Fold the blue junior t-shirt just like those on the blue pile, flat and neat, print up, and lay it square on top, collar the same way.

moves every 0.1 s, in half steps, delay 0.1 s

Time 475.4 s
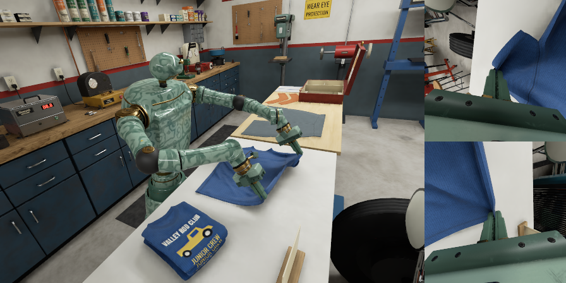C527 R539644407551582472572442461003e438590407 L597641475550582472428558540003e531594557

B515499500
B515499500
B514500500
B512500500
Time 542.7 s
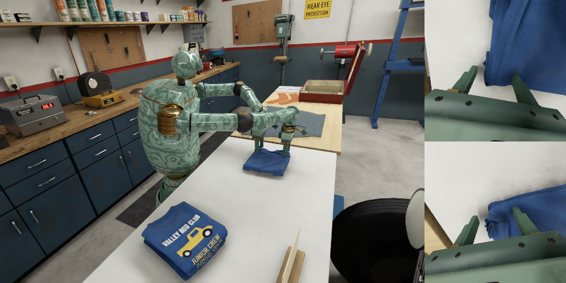C527 R588655502496600493453492412070e526590472 L555656519500600491452492412071e536583593

hold
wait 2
R493498497
hold
hold
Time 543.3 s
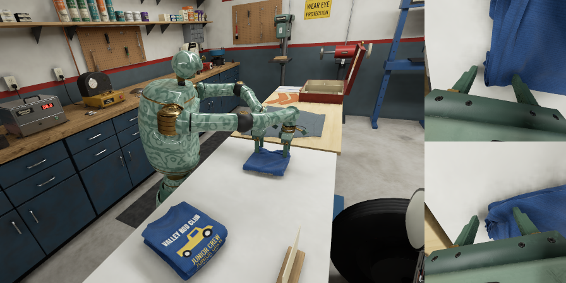C527 R588655502497600493453492412070e526591472 L555656520500600491452492412071e536583593

hold
R494500501
R494504501 L498504500
R496508499 L498508500
R496510499 L498510498
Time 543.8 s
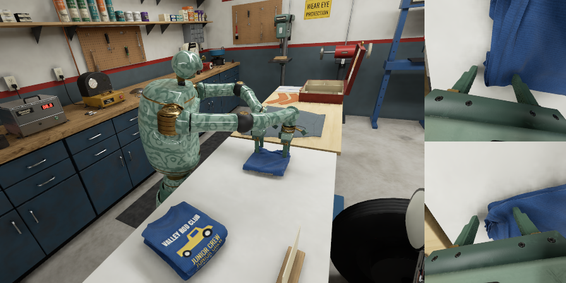C527 R588655502497600493453492412070e526591472 L555656520500600491452492412071e536584593

R494510501 L498510498
R494506499
R496502499
hold
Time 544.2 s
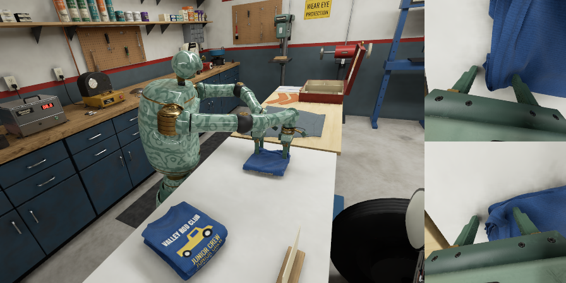C527 R588657502497600493453492412070e526592472 L555658519500600491452492412071e536585592

L498502500
R494500499500500500496 L498502500500500500496
hold
R495500497500500500496 L498500498500500500495
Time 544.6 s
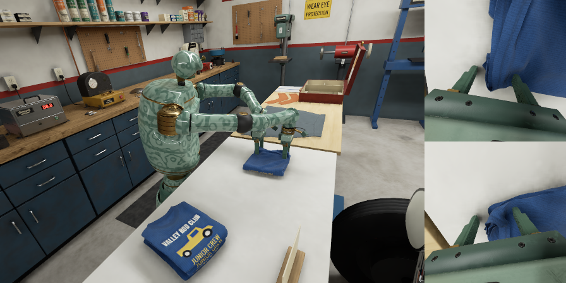C527 R588657502496600493453492412066e525592473 L555658519500600491452492412067e536585592

R495500497
R495500497502500500497 L497502496500500500496
R495500495 L495502497
R493500495500500500496 L495500497502500500497
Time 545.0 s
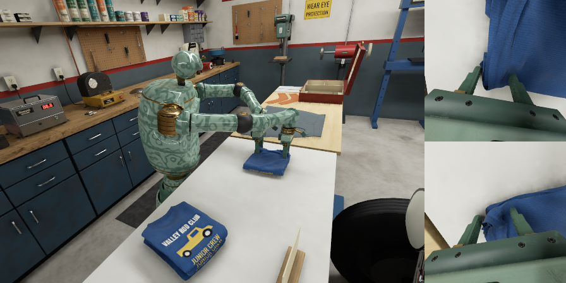C527 R588657501496600493453492412059e526592472 L555658519500600491452492412058e536585592

R493500495 L495500497
R495500495500500500496 L497502495500500500496
R495500495 L497502495
R495500495502500498496 L495502497500500500496
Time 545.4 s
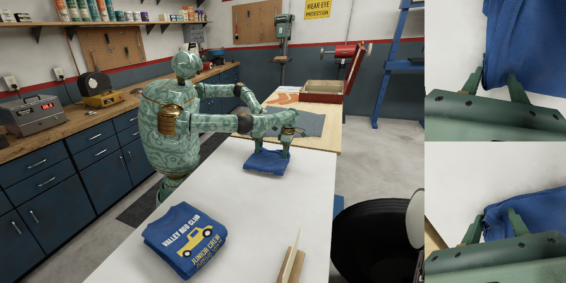C527 R587657500496600493453491412051e526592470 L554658518499600491452492412051e536585591

R495500495 L495500497
R495502495500500500497 L495502497502500500496
R493502495 L495502497
R493500495500500500496 L497502496500500500496
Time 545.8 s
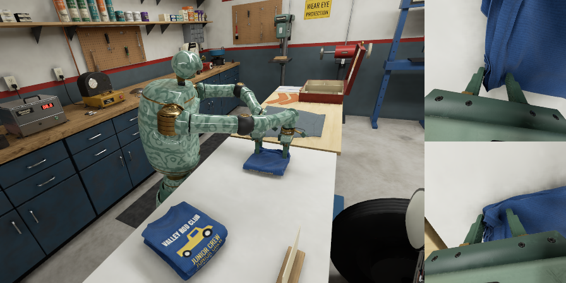C527 R587657500496600493453492412044e526592468 L554658517499600491453492412043e536585591

R495500495 L497502495
R495502495500502500496 L495502497500500500496
R495502495 L495502497
R495500495502500500496 L497502496502502500496
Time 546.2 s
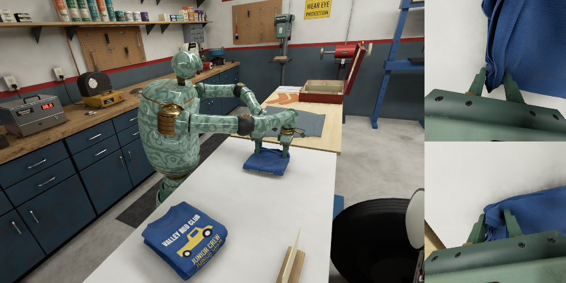C527 R586657499496600493452492412036e526592466 L553658516499600491453492412036e536585590

R495500495 L497502496
R495502495500500500496 L497502496500500498496
R495502495 L495502497
R495502495500500500496 L495502497500500500496
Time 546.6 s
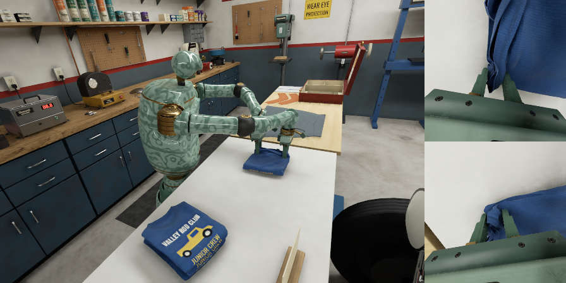C527 R586657498496600493452492412029e526592464 L553658516500600491452492412029e536585589

R494502493 L495502495
R495502495500500500496 L495502495500500500496
R497502495 L495502495
R497502495500500500496 L495504495500500500496
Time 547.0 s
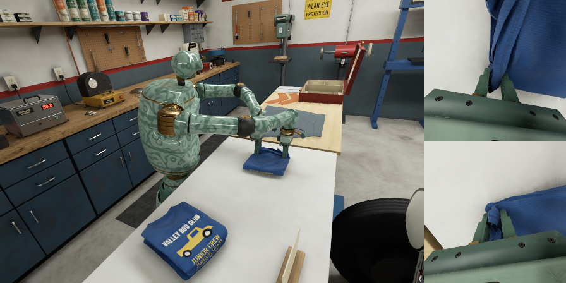C527 R585657497496600493453492412022e526592463 L553658515500600491452492412023e536585589

R495502495
R494502493500500500496 L495504497500500502496
L495502495
R497502495500500498496 L495504495500500500496
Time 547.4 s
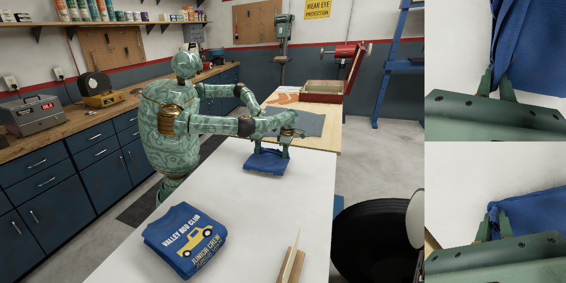C527 R585657497496600493453492412016e526592462 L552658514500600491453492412017e536585588

R494502493 L497504496
R494502493500500500496 L495504497500502500496
hold
R498504498500500500497 L498504498500500500496
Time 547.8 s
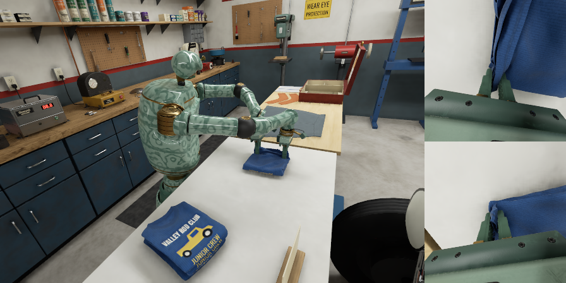C527 R584657496497600493453492412012e526592460 L552657513500600491452492412013e536585587

R498504498 L498504498
hold
hold
R497504496500502500497 L498504498500500502497
R497504496500502500506 L498504498500500502506
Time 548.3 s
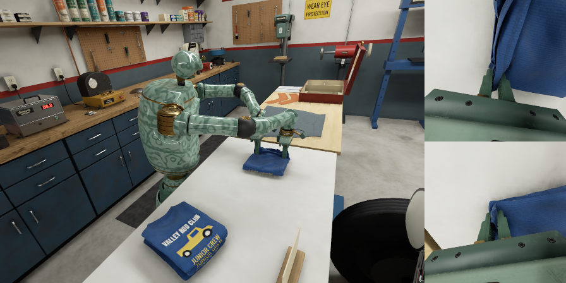C527 R584657496496600493453492412010e526592459 L552657513500600491452492412012e536585587

R500504498500500500506
L498504500502500500506
hold
R497504496
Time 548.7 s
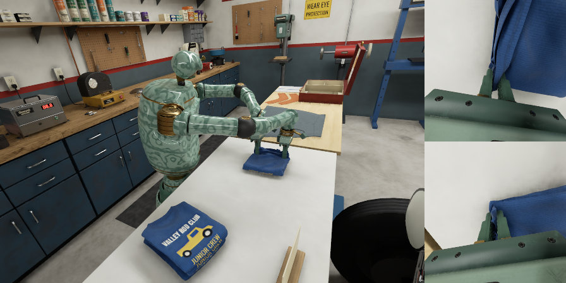C527 R584657496496600493453492412010e526592460 L552657513500600491453492412012e536585587

R497502496 L498502498
R497498496 L496500499
R497492495 L495494497500502500506
R494488493e499502496 L495488495
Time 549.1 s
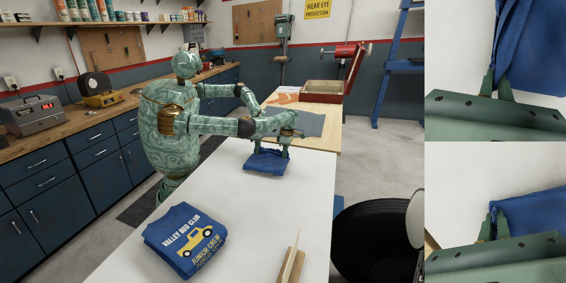C527 R584656496496600493453493412009e526592459 L552657513500600492453492412011e536584587

R494484491 L494484493500500500506
R492482491500500500506 L494482493500500500506
R492476489 L492478491500500500506
R489474486502500500506 L489474488502500500500
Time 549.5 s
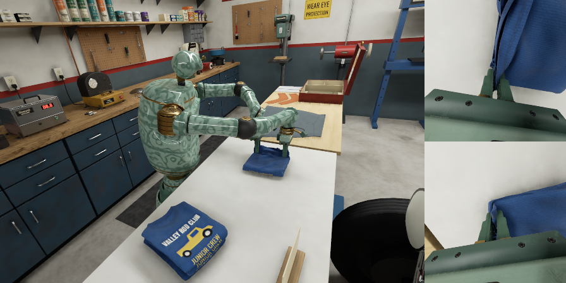C527 R584653494496600493452492412008e526591456 L551654512500600492452492412009e537582586

R488470480504500497500 L488470482504500497506
R485466479 L487466478504500497500
R485466477502500500500 L485466477
R485470479502500500500 L485470479502500500500
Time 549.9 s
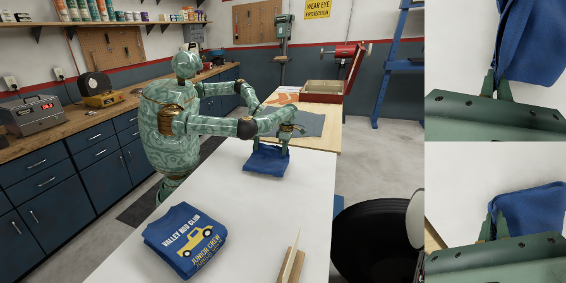C527 R582647490498600495452495412008e525588448 L549648508501600494452495412009e537577582

R488476482502500500500 L488476482
R491484488502500500500 L491484488502500500500
R495490495 L495490495
hold
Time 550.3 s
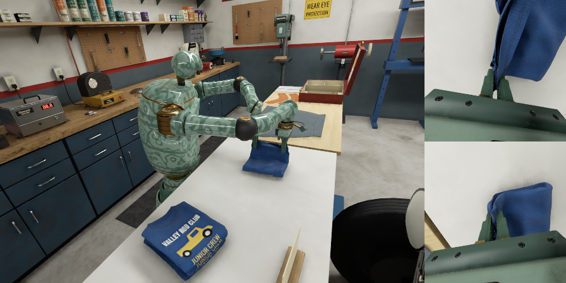C527 R579642486498600497452496412008e524585442 L547642504501600495452496412009e536573578

L498500500
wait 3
R498500500
hold
R500500500
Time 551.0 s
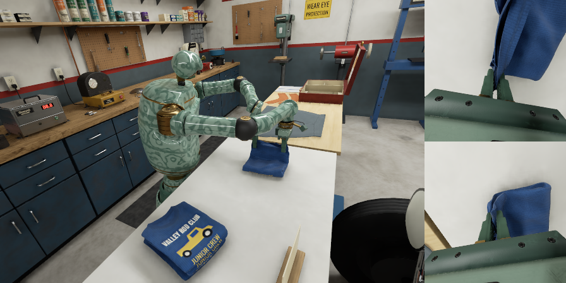C527 R579641486498600497452496412008e524585441 L547642504501600495452496412009e536573578

hold
hold
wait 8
R495494497 L495494497503500504500
R493486493 L493486493503500505500
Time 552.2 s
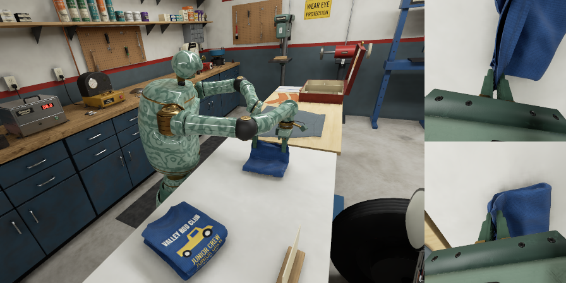C527 R580641486498600497452496412008e524585442 L547642504501600495452496412009e536573578

R489476488 L489476488503500504500
R488468482 L486468482
R485462479502500500500 L486462480502500500500
R485458477 L485458479
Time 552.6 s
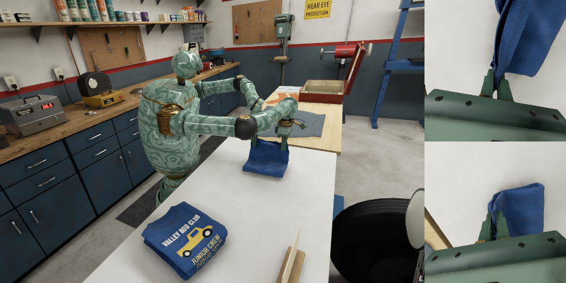C527 R578637484498600497452496412008e523582438 L545637501499600497452497412009e536570574

R485454477 L485454477
R485452479500500500500 L485454479502500500500
R489456484 L489456484
R491460488 L489458488
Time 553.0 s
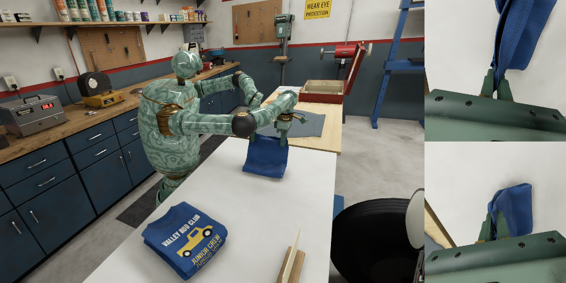C527 R575627479499600498452498412008e521577432 L543628496499600498452498412009e534563569

R493462493500500500500 L493462493
R495462495 L495464497
R497464495502500498500 L495464497502500500500
R495466497 L495466497502502500500
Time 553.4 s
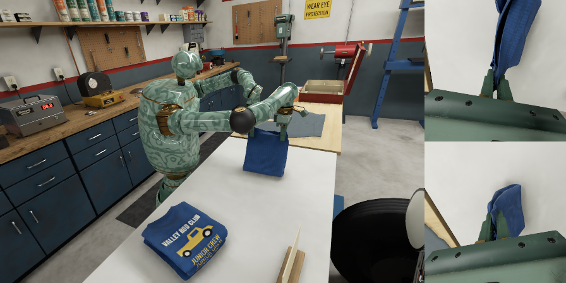C527 R574619477499600498452498412008e520572431 L542619495499600498452498412009e532558567

R495466497502502500500 L498466498
R496468499 L496468501
R496470499500502500500 L496470501502502498500
R498472498500502498500 L498474500
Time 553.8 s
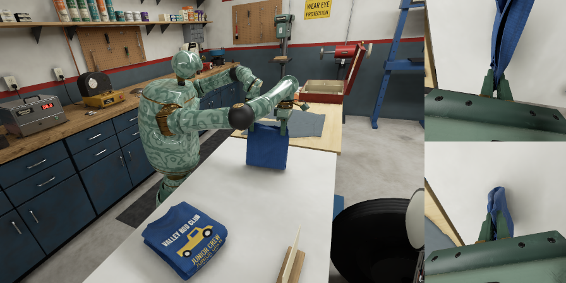C527 R574611476500600500452499413008e519568430 L541612494499600499452499412009e530553567

R498476498502504498500 L501476504502504500500
R500480500502506500500 L506478507502506500500
R504482501502510500500 L511482512502510500500
R507482503502514498500 L516482517502514498500
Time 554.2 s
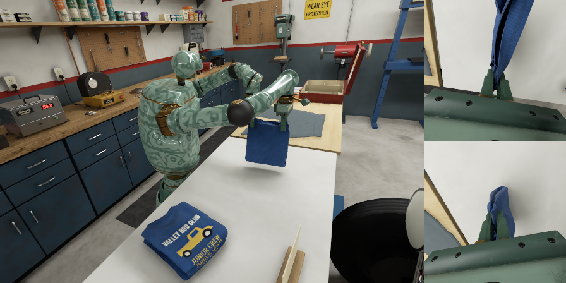C527 R574606476500600500449501414008e519565430 L542607495500600500449500414009e529550566

R509482502502518498500 L521482520504516497500
R511482502502520498500 L525484521504518497500
R513482501504520497500 L530484525504522497500
R513484503504522497500 L532484528504524497500
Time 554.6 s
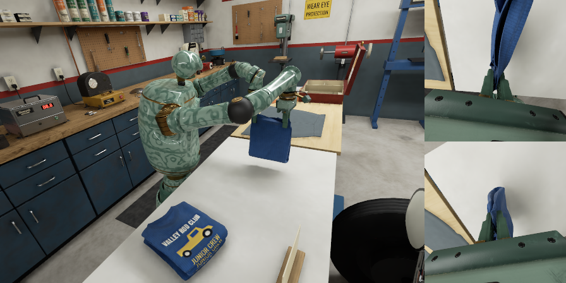C527 R576603476502600502439502421008e519563432 L547603499502600502439503421009e529550568

R511486506502524498500 L532486528504524497500
R511488506502524498500 L532488528502524498500
R512488508503522495500 L534488528502522498500
R512488508503522495500e507508515 L534488526503522495500
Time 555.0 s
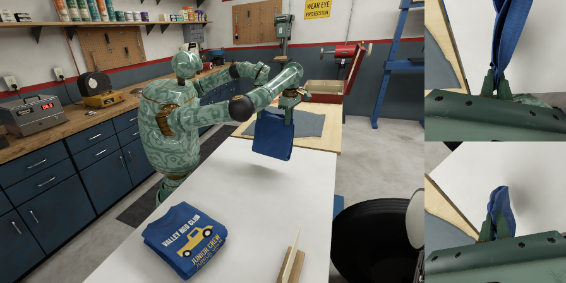C527 R580600477504600503426505433008e520562434 L555600504504600503426505433009e531552572

R510488508502522498500 L532486524503520495500
R510488510502522498500 L532486526503520495500
R511486512503520495500 L534488528503522495500
R511488514503522495500 L537490529503522495500
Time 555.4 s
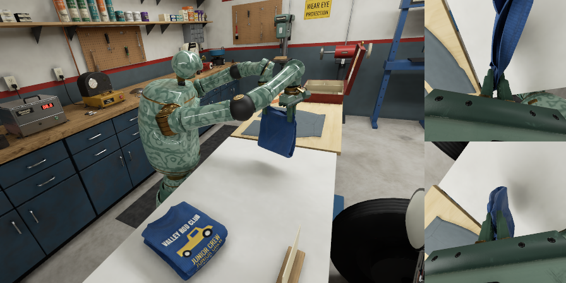C527 R583597479507600504416508446008e521562437 L562598510507600505416508446008e531553575

R513490514501522496500 L538488527503522495500
R513490516501522496500 L539488529501522494506
R511490516501522494500 L539490529501522494500
R510490516503522493500 L536492525503522495500
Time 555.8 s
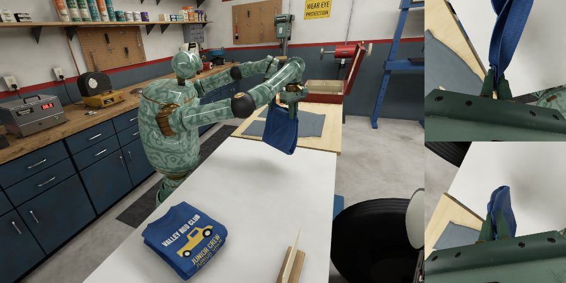C527 R586595482510599504409511461008e522562441 L571595516511599504409512461008e532555577

R509492514503520495500 L535492523503520495500
R509494514501518496500 L533492522501518494500
R508494517501518496500 L531494520501518494500
R507494515501518496500 L531494520501518494500
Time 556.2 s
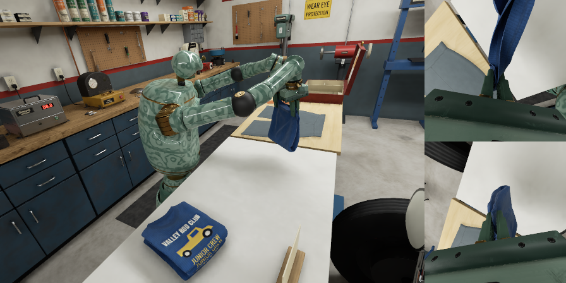C527 R589593485515599504404515475008e523561445 L580594521515599504404515476008e533558579

R509494512501518494500 L530494518501518494500
R509494514501518494500 L530494518501518494500
R507496515501518496500 L530494518501518494500
R505496515499518496500 L530494516501518494500
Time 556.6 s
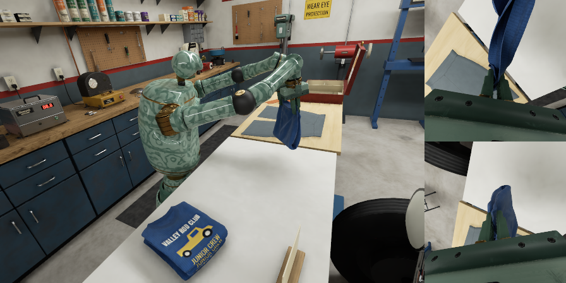C527 R592592488519598502402519489008e524561448 L587593525519598502402519489008e534560580

R505496513499518494500 L528496515501516494500
R505496513501516494500 L525496513501514494500
R504496511501512496500 L521496512501514496500
R504496509500510498500 L516496509499512496500
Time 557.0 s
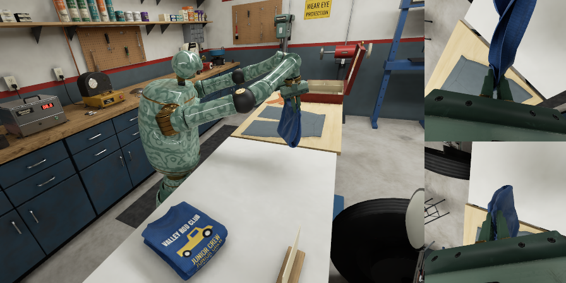C527 R593591491523597500403523502008e524561452 L594592529523597500403523501008e535562580

R502498508500508498500 L511498506499508496500
R499498504500506498500 L505498505
L500498502
hold
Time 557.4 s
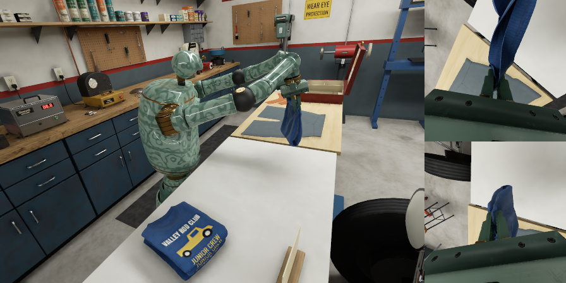C527 R595591493524597498403524508008e524561455 L597592530524597498403524507008e535563579

L496498501500502500500
hold
hold
hold
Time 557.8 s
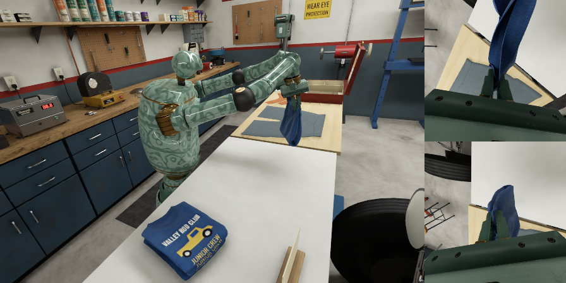C527 R595591493524597498403524508008e524561455 L597592530524597498403524508008e535563579

hold
hold
hold
L494498501
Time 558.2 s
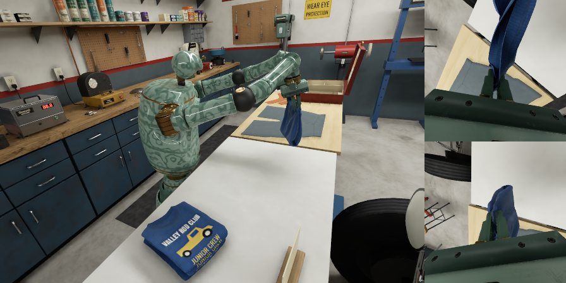C527 R595591493524597498403524508008e524561455 L597592530524597498403524508008e535563579

hold
L496498501
hold
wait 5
B499499498
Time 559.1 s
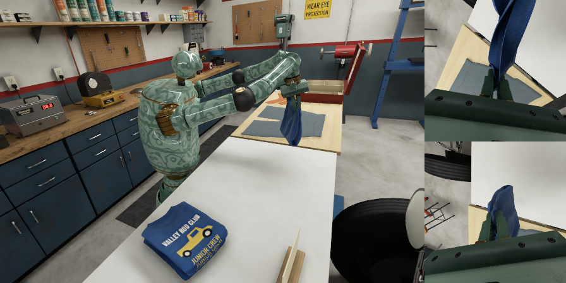C527 R595591493524597498403524508008e524561455 L597592530524597498403524508008e535563580

B497494493
B494488486
B490481478
B486474471
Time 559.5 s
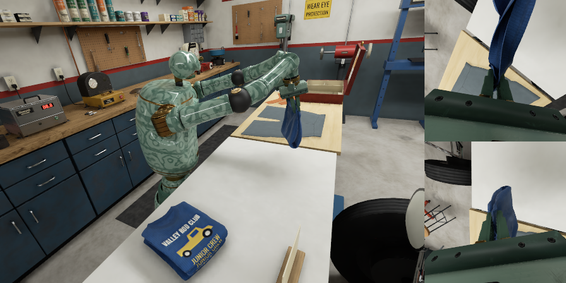C527 R591590485524597497404524511008e521561451 L594591522524597497404525511008e535563575

B483467464
B480463457
B477459451
B475456448
